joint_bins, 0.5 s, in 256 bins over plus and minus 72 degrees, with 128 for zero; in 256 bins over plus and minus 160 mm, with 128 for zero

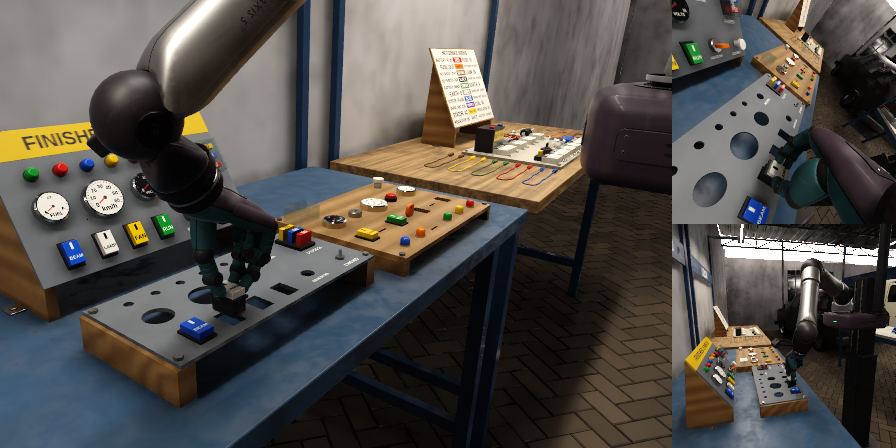R joints -32 73 24 68 131 -81 -19, 473 292 60, 0 0 -100, 0 -100 0, 15, tips 16 32 124, 24 62 125, 7 62 125, -10 43 56, -22 42 51. Torso joints 866. Base. Camera 58 682 335, 53 -78 -33, -82 -57 4

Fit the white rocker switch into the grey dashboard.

127 131 127 125 127 127 128 2 128 128 128 128 128 128 128 128 128 128 128 128 128 128 128 128 128 128 128
